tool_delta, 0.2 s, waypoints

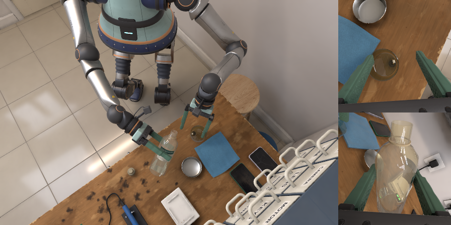R 8 745 165, 80 30 -51, -15 -73 -67, 62. L 104 806 266, -19 88 -44, -92 0 40, 80. Camera 864, 1 92 39, 100 -1 0

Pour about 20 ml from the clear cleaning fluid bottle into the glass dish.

R500500500500500500488 L488480492499501502500
